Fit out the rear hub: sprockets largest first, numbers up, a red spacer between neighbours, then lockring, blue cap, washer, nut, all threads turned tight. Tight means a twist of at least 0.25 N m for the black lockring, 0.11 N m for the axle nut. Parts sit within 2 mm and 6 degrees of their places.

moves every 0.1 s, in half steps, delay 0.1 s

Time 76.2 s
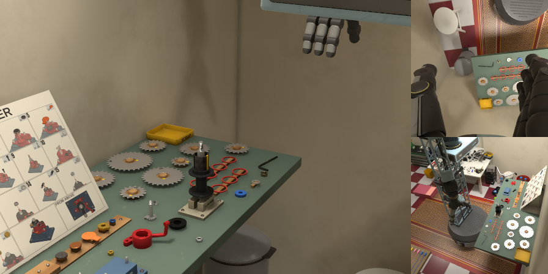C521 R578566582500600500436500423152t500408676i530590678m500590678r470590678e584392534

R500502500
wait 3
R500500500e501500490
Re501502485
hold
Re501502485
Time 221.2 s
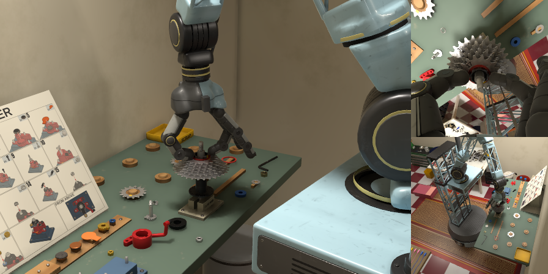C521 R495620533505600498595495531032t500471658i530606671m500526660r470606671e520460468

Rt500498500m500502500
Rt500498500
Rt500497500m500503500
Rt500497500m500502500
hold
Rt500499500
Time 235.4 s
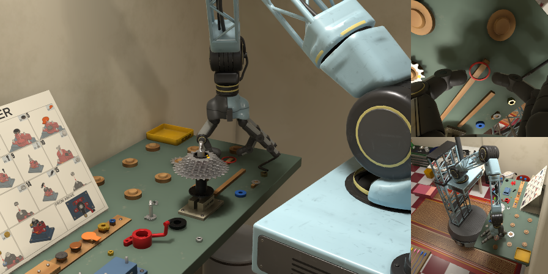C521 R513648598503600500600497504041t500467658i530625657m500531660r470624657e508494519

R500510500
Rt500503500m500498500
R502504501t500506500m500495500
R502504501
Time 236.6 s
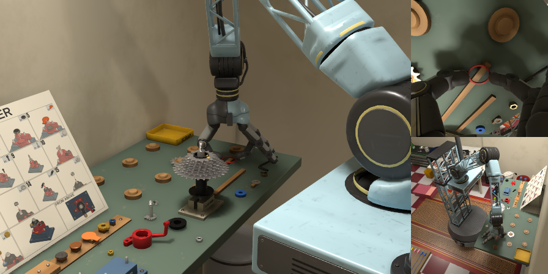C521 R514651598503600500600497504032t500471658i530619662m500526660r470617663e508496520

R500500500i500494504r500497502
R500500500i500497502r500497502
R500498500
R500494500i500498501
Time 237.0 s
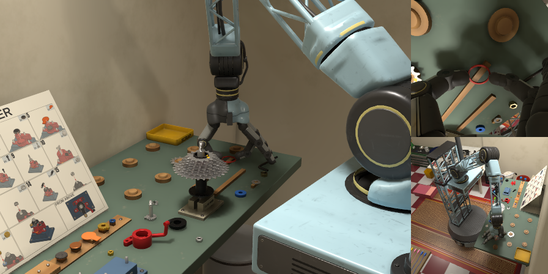C521 R513650598503600500600497504032t500471658i530613666m500526660r470613667e508495520

R500486500
R500480500
R498470499
R498464499
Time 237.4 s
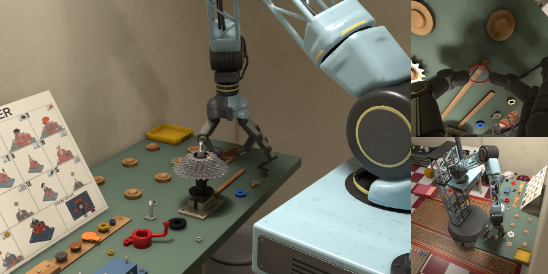C521 R513646598503600500600497504032t500471658i530611667m500526660r470611667e508494518

R500474500
hold
hold
hold
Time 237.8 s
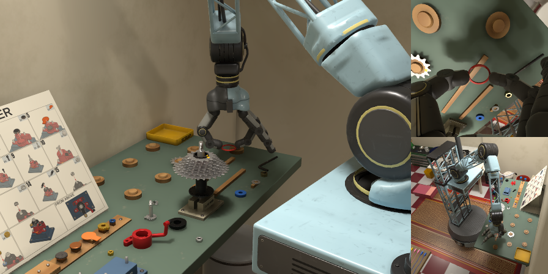C521 R513642598503600500600497504032t500471658i530611667m500526660r470611667e509491516

R496494488500496500500
R494484476500490500500
R489472460501488498500
R487462448501488498500
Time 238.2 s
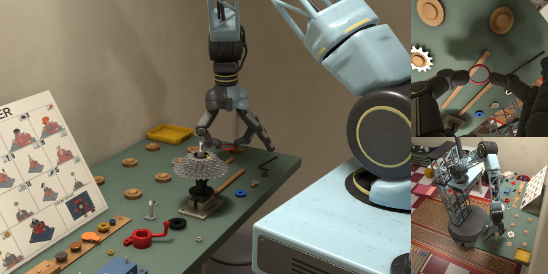C521 R512639594503600501600497509032t500471658i530611667m500526660r470611667e509489514

R481452434500488500500
R479444422500490500500
R478442418500490500500
R476442417498488499500
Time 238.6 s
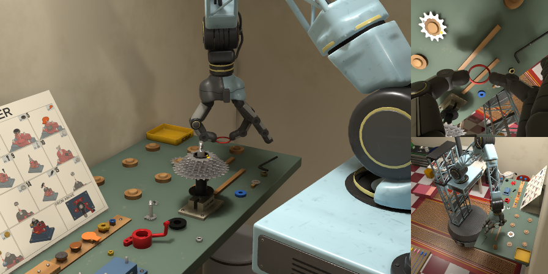C521 R508628579503600502598496517032t500471658i530611667m500526660r470611667e511477500

R478442420498488499500
R478440420498488499500
R478440418498488499500
R478442418498488499500
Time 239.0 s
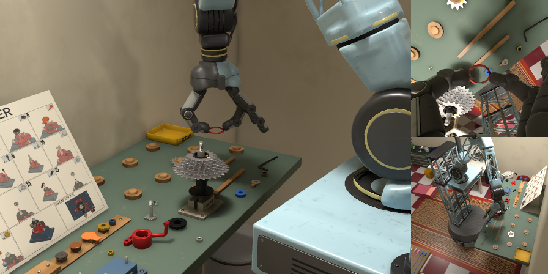C521 R503615562503600502597497526032t500471658i530611667m500526660r470611667e518465483

R478442420498490499500
R476444417498490499500
R475460415499488497500
R475484415499488497500
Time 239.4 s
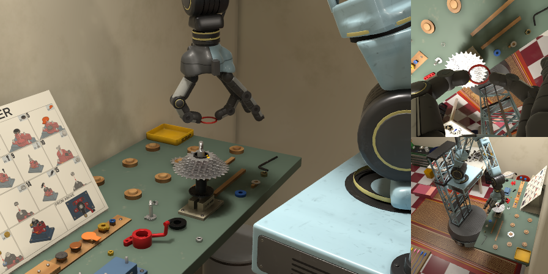C521 R499602544503600503594497534032t500471658i530611667m500526660r470611667e529456466

R480530438498488499500
R489568464498488499500
R496576488498490499500
R499562497499492502500
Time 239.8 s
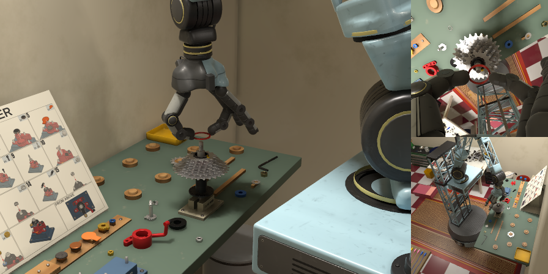C521 R495610532504600502591495542032t500471658i530611667m500526660r470611667e530454461

R503540499499496502500
R500524500
R497512501
hold
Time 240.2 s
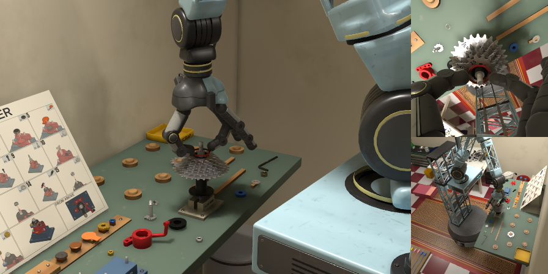C521 R495618532503600502590496544032t500471658i530611667m500526660r470611667e524458466

hold
hold
hold
R502504501
R504506501499500502500
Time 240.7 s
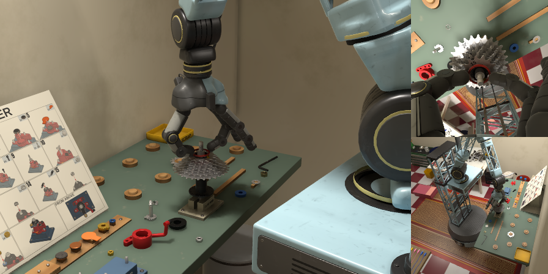C521 R495618532503600502590496544032t500471658i530611667m500526660r470611667e523458466

R502508501
R500508500
hold
hold
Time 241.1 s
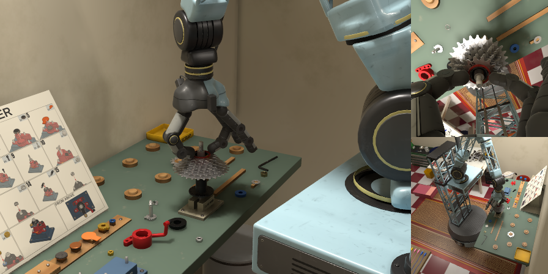C521 R495619532502600502590497544032t500471658i530611667m500526660r470611667e523458467

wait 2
R500504500t500502499m500496498
Rt500501500m500499500
R500502500t500499500m500501500
hold
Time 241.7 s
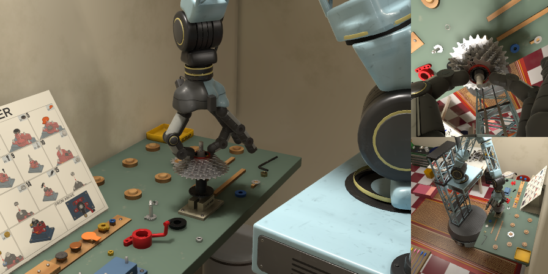C521 R495619532502600502590497544032t500471658i530611667m500526660r470611667e523458467

Rt500498500m500501500
Rt500497500i500505497m500503500r500505497
Rt500498500i500509494r500509493
Ri500510492r500509492
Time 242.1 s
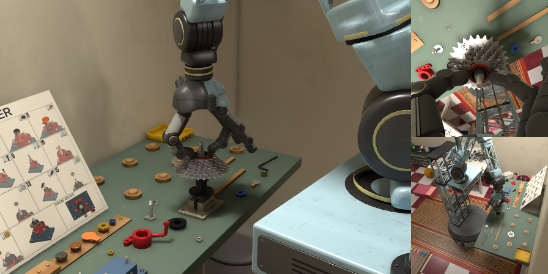C521 R495619532502600502590497544035t500469658i530612666m500527660r470613667e523458467

Ri500507494r500505496
Ri500505496
hold
Ri500502499r500505496
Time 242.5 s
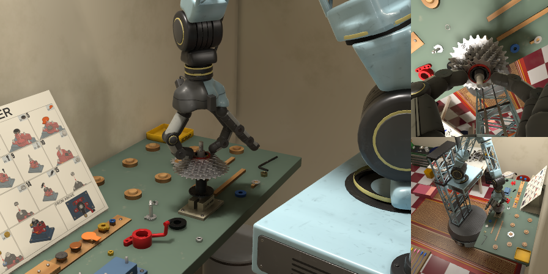C521 R495619532502600502590497544038t500468658i530623658m500529660r470619662e523458467

Rr500504496
R499498502t500499500m500501500
R501486503t500495500i500501499m500505500
R499474508t500493503m500507503
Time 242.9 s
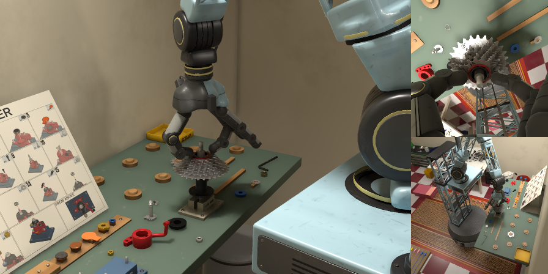C521 R495619533502600502590497544038t500468658i530624658m500530660r470623658e523458467

R494476530
R486488557
R483510577500498500500t500499501
R480528586
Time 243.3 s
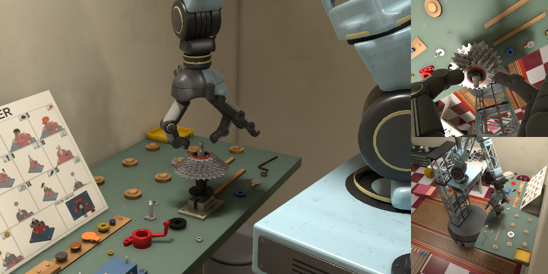C521 R494614539502600502590497544051t500462660i530623658m500536663r470624657e524458468

R479540588500498500500
R479542588499498502500
R482542587
R482542585
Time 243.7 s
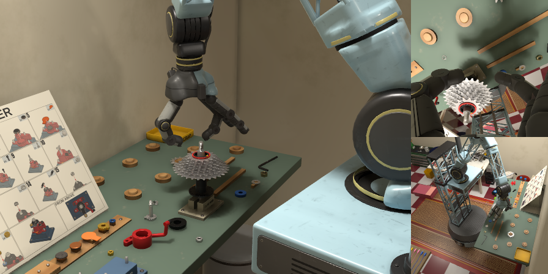C521 R489621557502600501589497546051t500462661i530623658m500536663r470624657e513467482

R480544586501498503500
R480544586
R482544587499498502500
R481544582
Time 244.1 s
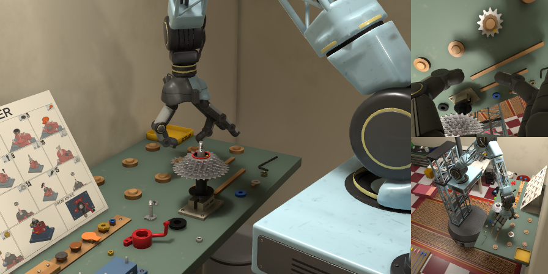C521 R485630576502600501588498547051t500462661i530623658m500536663r470624657e506479497

R483546572501498503500
R488544557
R492538535
R496532518
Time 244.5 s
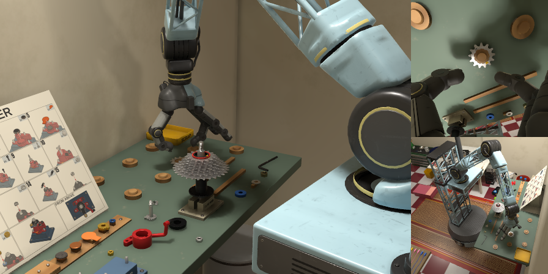C521 R482639592501600500588499548051t500462661i530623658m500536663r470624657e502491510

R498518506
hold
R500502500
hold
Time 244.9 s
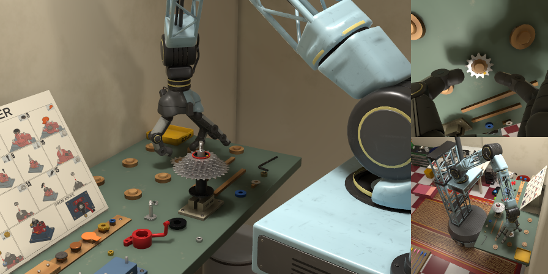C521 R481643594501600500588499548051t500462661i530623658m500536663r470624657e501494512

R500504500
R500512500
R499522502
R499528504
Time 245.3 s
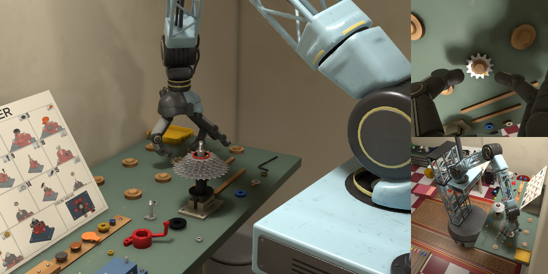C521 R481644594500600501588499548051t500462661i530623658m500536663r470624657e501495513

R499528502500498500500
R500522500
R500516500
R500510500
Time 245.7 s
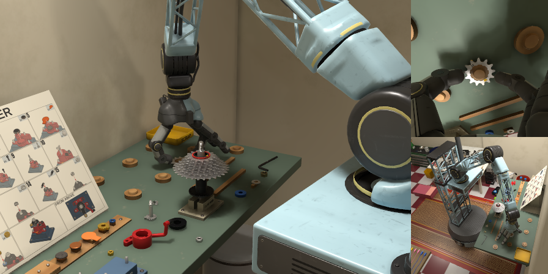C521 R481649595501600500587499549051t500462661i530623658m500536663r470624657e500498515

Rt500502497m500499497
R500504500t500505497m500495497
Rt500500499
Rt500499501m500499500
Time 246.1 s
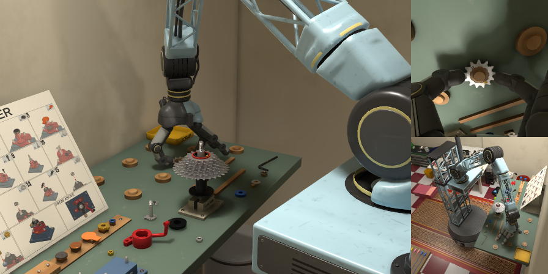C521 R481651595500600501587499549048t500464659i530623658m500535661r470624657e500499516

Rt500501500i500499500m500495499r500498502
Rt500503500i500497502m500496499r500494505
Ri500497503r500493506
Rt500504498i500499501m500496499r500492506
Rr500493505
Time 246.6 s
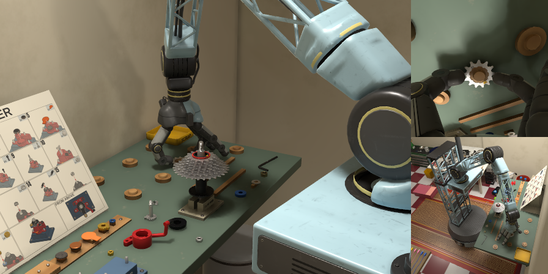C521 R481650595500600501587499549046t500464659i530617664m500533660r470620661e500499515

Ri500499500m500496499r500495504
Rr500497503
hold
R500502500i500495503
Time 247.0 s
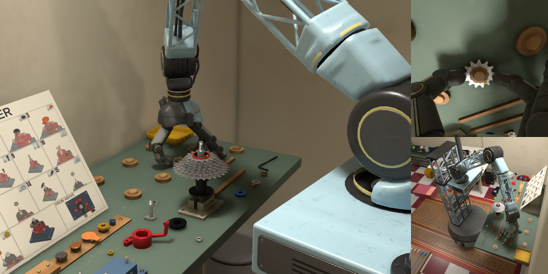C521 R481650595500600501587499549045t500465658i530616664m500532660r470614666e500499515

R500498500i500495504r500502499
R500492500
R500484500r500504497
R500470500
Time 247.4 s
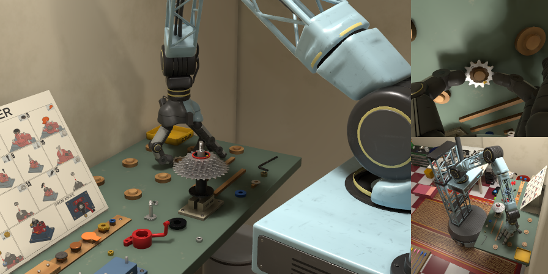C521 R481649595500600501587499549045t500465658i530613667m500533660r470614666e500498515

R500462500
R500474500
R500492500
hold
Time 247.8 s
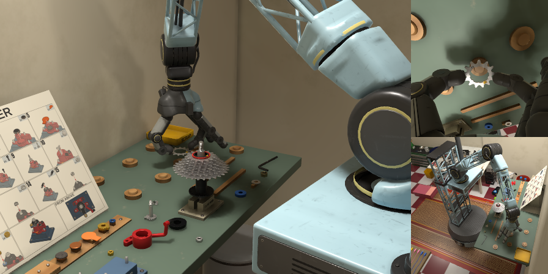C521 R481643595500600501587499549045t500465658i530612667m500532660r470617664e501494512

hold
R502494488500502500500
R506484477
R509470463500504500500
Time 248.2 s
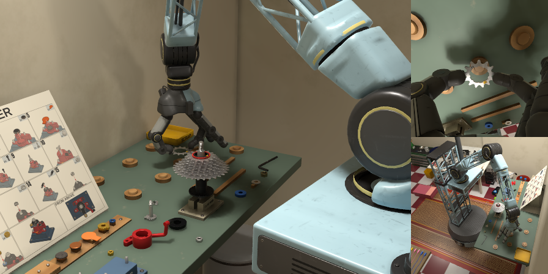C521 R481642594500600500587499548045t500465658i530612667m500532660r470617664e501494512

R512460449
R515452435501502498500
R517444428501504498500
R517440423
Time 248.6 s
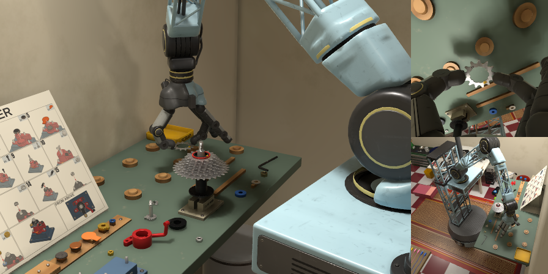C521 R483634583501600501589499546045t500465658i530612667m500532660r470617664e504484502

R519440422498504499500
R519440422
R519440424498502499500
R519440424499502497500
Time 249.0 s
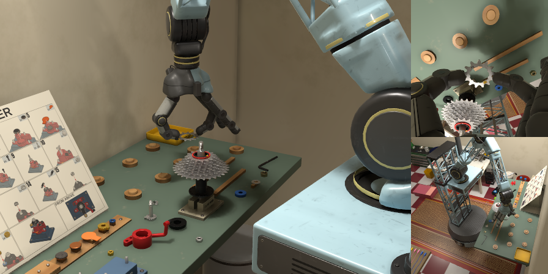C521 R487620567500600501590499544045t500465658i530612667m500532660r470617664e512470487

R519442424499504497500
R517442423
R519444422498504499500
R521456418
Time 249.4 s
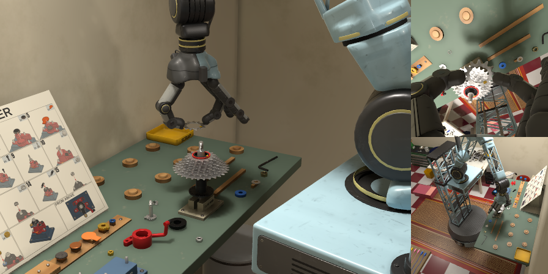C521 R491607550501600502591499542045t500465658i530612667m500532660r470617664e523459471

R519480418499502497500
R513528439499502497500
R506568464498504499500
R503578486
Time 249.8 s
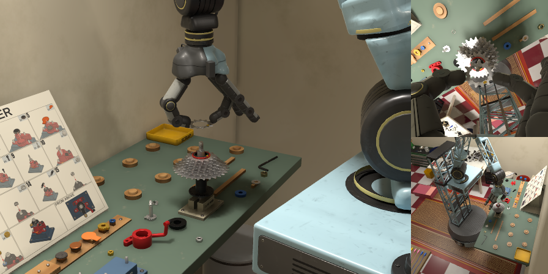C521 R495603534501600502592499540045t500465658i530612667m500532660r470617664e534453461

R501562496500502500500
R501540498
R499524502
hold
